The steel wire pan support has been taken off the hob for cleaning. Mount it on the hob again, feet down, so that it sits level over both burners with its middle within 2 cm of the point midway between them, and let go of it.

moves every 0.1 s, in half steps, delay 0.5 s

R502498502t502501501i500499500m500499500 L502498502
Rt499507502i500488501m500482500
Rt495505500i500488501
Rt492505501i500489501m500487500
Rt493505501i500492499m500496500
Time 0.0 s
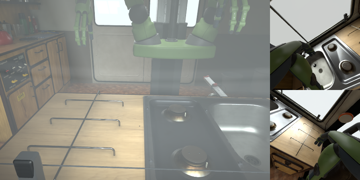C524 R453532430500600500497500400118t515472641i523610644m506610644e464425535 L566515395500600500503500600118t515527641i523390644m506390644e610432503

Rt497507502i500494499
Rt499506502
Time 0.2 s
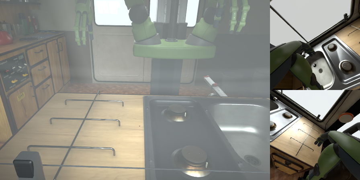C524 R453532430500600500497500400118t516473641i523609644m506609644e464425534 L566515395500600500503500600118t515527641i523390644m506390644e610432503

Rt500505502
Rt500505502
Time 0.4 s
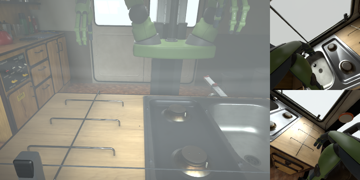C524 R453532430500600500497500400103t512478642i523599645m506594644e464425534 L566515395500600500503500600118t515527641i523390644m506390644e610432503

Rt501508502
Rt502510502
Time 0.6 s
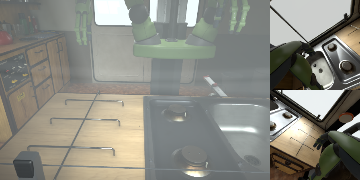C524 R453532430500600500497500400097t508481643i523594644m506592644e464425534 L566515395500600500503500600118t515527641i523390644m506390644e610432503

Rt502509501
Rt502511501
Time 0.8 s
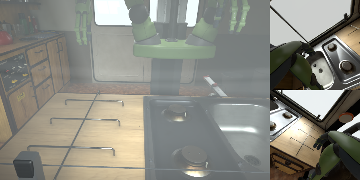C524 R453532430500600500497500400092t508485644i523592644m506592644e464425534 L566515395500600500503500600118t515527641i523390644m506390644e610432503

Rt502512500
Rt502514501
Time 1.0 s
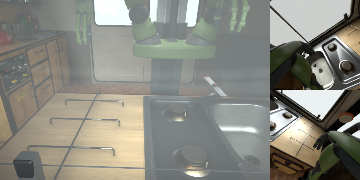C524 R453532430500600500497500400089t508488645i523592644m506592644e464425534 L566515395500600500503500600118t515527641i523390644m506390644e610432503

Rt502516501
R504496503t503518501
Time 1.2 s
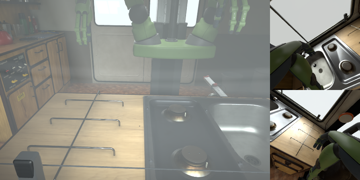C524 R453532430500600500497500400083t509494647i523592644m506592644e464425534 L566515395500600500503500600118t515527641i523390644m506390644e610432503

R503494505t502517500
Rt503517499
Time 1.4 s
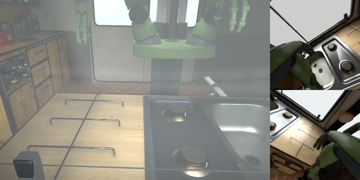C524 R453532430500600500497500400077t510500647i523592644m506592644e464425534 L566515395500600500503500600118t515527641i523390644m506390644e610432503

Rt503517498
Rt503516498
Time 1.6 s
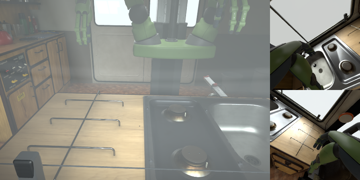C524 R453532430500600500497500400068t511509647i523592644m506592644e464425534 L566515395500600500503500600118t515527641i523390644m506390644e610432503

hold
hold
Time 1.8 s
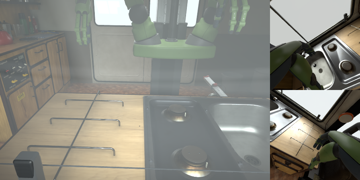C524 R453532430500600500497500400057t513521648i523592644m506592644e464425534 L566515395500600500503500600118t515527641i523390644m506390644e610432503

R505510473496490499500
R509522443492478498500
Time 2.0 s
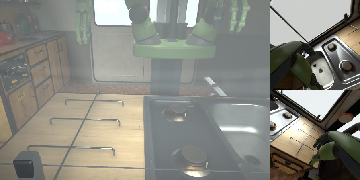C524 R453532430500600500497500400046t515531647i523592644m506592644e464425535 L566515395500600500503500600118t515527641i523390644m506390644e610432503

R511534414491468496500
R511538404489462496500
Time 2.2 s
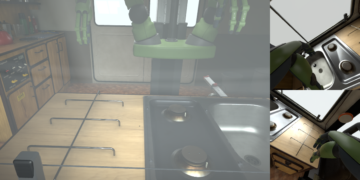C524 R453532430500600500497500400036t516541646i523592644m506592644e464425535 L566515395500600500503500600118t515527641i523390644m506390644e610432503

R511540400487460495500
R511540400487460495500
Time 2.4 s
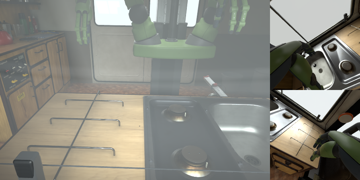C524 R453532430500600500497500400033t517544646i523592644m506592644e464425535 L566515395500600500503500600118t515527641i523390644m506390644e610432503

R511540400487462493500 L504498503
R511542400487462493500
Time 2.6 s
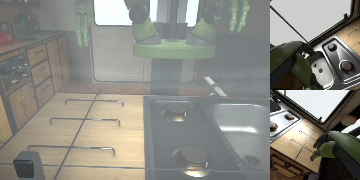C524 R454534424501600498505498400033t517544646i523592644m506592644e462427531 L566515395500600500503500600118t515527641i523390644m506390644e610432503

R511546400487462493500
R511550402487460495500
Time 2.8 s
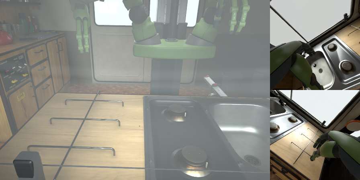C524 R454538415502600495517495402033t517544646i523592644m506592644e457433525 L566515395500600500503500600118t515527641i523390644m506390644e610432503

R510556406487462495500
R509560410487462495500
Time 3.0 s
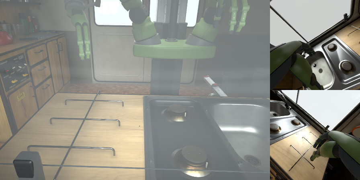C524 R455542405505600492529491405033t517544646i523592644m506592644e450441519 L566515395500600500503500600118t515527641i523390644m506390644e610432503

R509564420489466496500
R508564430490472498500
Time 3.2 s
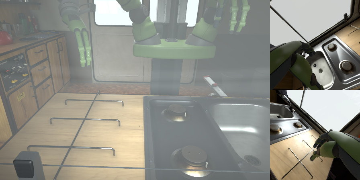C524 R456546396508599489540487409033t517544646i523592644m506592644e445451512 L566515395500600500503500600118t515527641i523390644m506390644e610432503

R508560447492484498500
R505550462
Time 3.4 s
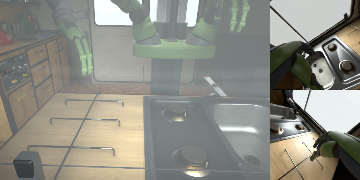C524 R457550387511599487550483415033t517544646i523592644m506592644e442462504 L566515395500600500503500600118t515527641i523390644m506390644e610432503

R506530481498498500500
R503512493
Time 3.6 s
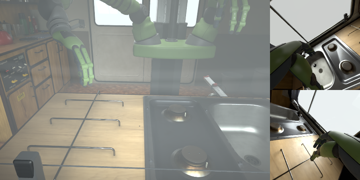C524 R457556379514598484560479422033t517544646i523592644m506592644e440474497 L566515395500600500503500600118t515527641i523390644m506390644e610432503

hold
L502498502
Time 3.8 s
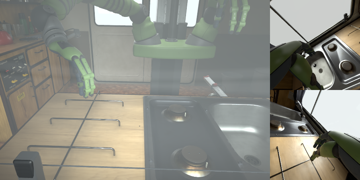C524 R458562372516597483566477428033t517544646i523592644m506592644e442486490 L566515395500600500503500600118t515527641i523390644m506390644e610432503

hold
R502500500
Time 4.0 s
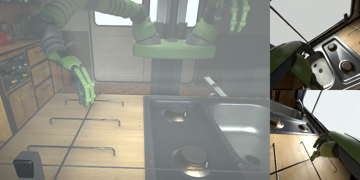C524 R459567369517597482567475430033t517544646i523592644m506592644e445494486 L566515395500600500503500600118t515527641i523390644m506390644e610432503

R500514498
R499532494
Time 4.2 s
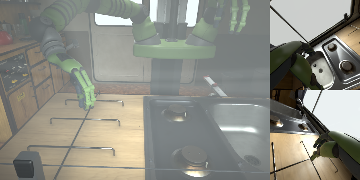C524 R459568368517597482567476430033t517544646i523592644m506592644e446497484 L566515395500600500503500600118t515527641i523390644m506390644e610431503

R500546492
R499550494
R500544498
R500534500
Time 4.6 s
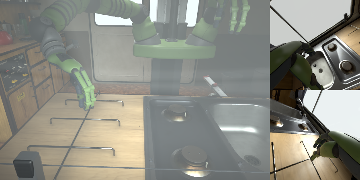C524 R459568368517597482567476430033t517544646i523592644m506592644e446497484 L566515395500600500503500600118t515527641i523390644m506390644e610432503

hold
R502506502
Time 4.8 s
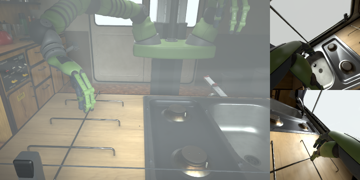C524 R458570368517597482567476430033t517544646i523592644m506592644e447499483 L566515395500600500503500600118t515527641i523390644m506390644e610432503

hold
hold
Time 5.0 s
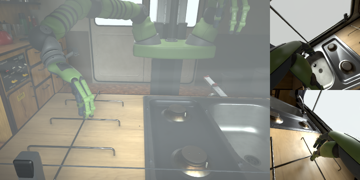C524 R458575367517597483567476430033t517544646i523592644m506592644e448503482 L566515395500600500503500600118t515527641i523390644m506390644e610432503

Rt499500500i501492500m500493500
Rt501512498i503493501m501495501
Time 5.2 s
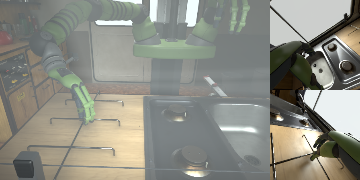C524 R458579367517597482567476430033t517544646i523592644m506592644e449506481 L566515395500600500503500600118t515527641i523390644m506390644e610432503

Rt501513498i503494501m501496502
Rt502511498i502495501m501497502
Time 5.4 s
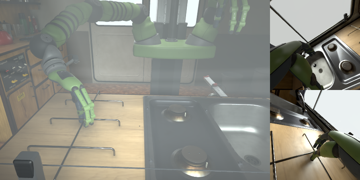C524 R458580366517597482567476430033t517544646i523592644m506592644e449507481 L566515395500600500503500600118t515527641i523390644m506390644e610432503

Rt502508498i500494500m500495501
R504496503t502506499i500493500m500494500
hold
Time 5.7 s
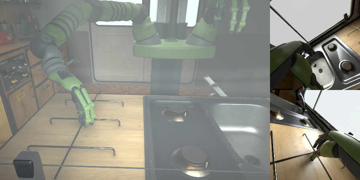C524 R458580366517597482567476430031t517544646i523590644m506590644e449507481 L566515395500600500503500600118t515527641i523390644m506390644e610432503

Ri500496500m500497500
Rt501504499
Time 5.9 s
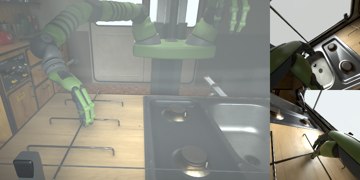C524 R458580366517597482567476430019t517553645i526585645m507587645e449507481 L566515395500600500503500600118t515527641i523390644m506390644e610432503

Rt500503499i500498500
Rt499502498m499498499
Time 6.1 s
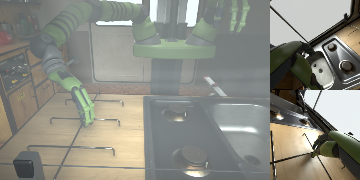C524 R458580366517597482567476430014t518555644i526583645m507585646e449507481 L566515395500600500503500600118t515527641i523390644m506390644e610432503

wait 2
R502480502
R502464502
R502446502
R504442503
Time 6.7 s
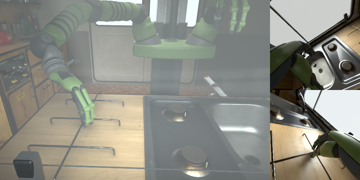C524 R458580367517597482567476430015t518553645i526582645m508584646e449507481 L566515395500600500503500600118t515527641i523390644m506390644e610432503

R504444503
R504454503
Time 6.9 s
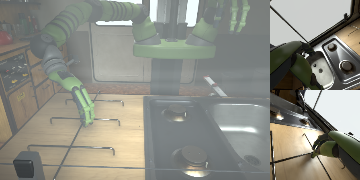C524 R458580367517597482567476430016t518552644i526582645m507584646e449507481 L566515395500600500503500600118t515527641i523390644m506390644e610432503

R502470502
hold
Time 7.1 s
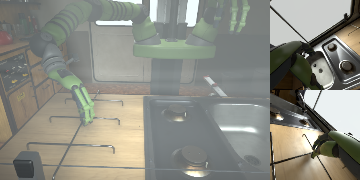C524 R458578366517597482567476430016t518552644i526582645m507584646e448505481 L566515395500600500503500600118t515527641i523390644m506390644e610432503

hold
hold
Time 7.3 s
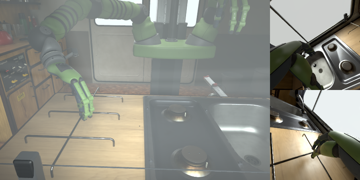C524 R458573366517597482567476430016t518552644i526582645m507584646e448502482 L566515395500600500503500600118t515527641i523390644m506390644e610432503

R532494502
R565490500500502500500
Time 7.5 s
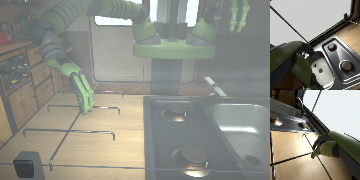C524 R458569366517597482567476430016t518552644i526582645m507584646e448499482 L566515395500600500503500600118t515527641i523390644m506390644e610432503

R602488498
R619488495502502500500
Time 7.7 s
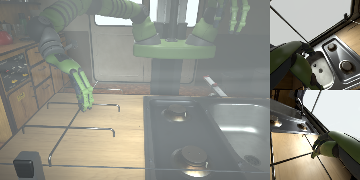C524 R458568366517597482567476430016t518552644i526582645m507584646e448499482 L566515395500600500503500600118t515527641i523390644m506390644e610432503

R631492495502500498500
R636492494
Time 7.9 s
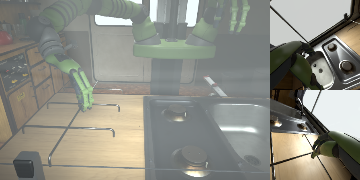C524 R458568366517597483567476430016t518552644i526582645m507584646e448499482 L566515395500600500503500600118t515527641i523390644m506390644e610432503

R635494496502500498500
R636494494
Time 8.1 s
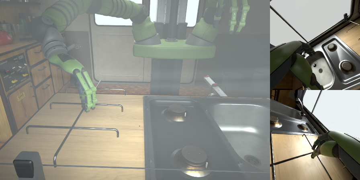C524 R462567366517597483567476430016t518552644i526582645m507584646e449497482 L566515395500600500503500600118t515527641i523390644m506390644e610432503

R633496495
R634498493
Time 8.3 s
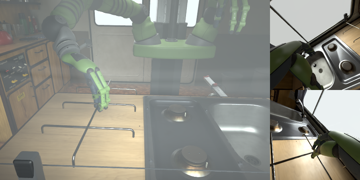C524 R472567365517597483566476429016t518552644i526582645m507584646e450493482 L566515395500600500503500600118t515527641i523390644m506390644e610432503

R629506497500500500500
R621516495
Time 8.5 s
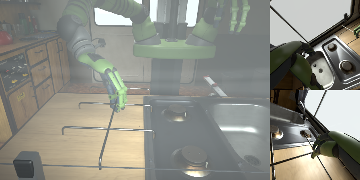C524 R484566365517597484566476429016t518552644i526582645m507584646e454490480 L566515395500600500503500600118t515527641i523390644m506390644e610432503

R598530497
R576542498
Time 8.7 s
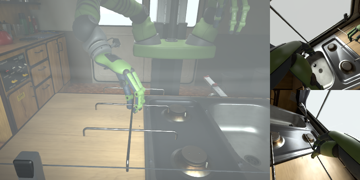C524 R496566364517597485566477429016t518552644i526582645m507584646e459488478 L566515395500600500503500600118t515527641i523390644m506390644e610432503

R549542499
R533538500
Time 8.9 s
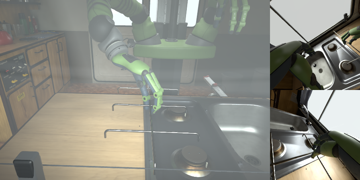C524 R508566363517597485566477429016t518552644i526582645m507584646e464486476 L566515395500600500503500600118t515527641i523390644m506390644e610432503

R516520501
hold
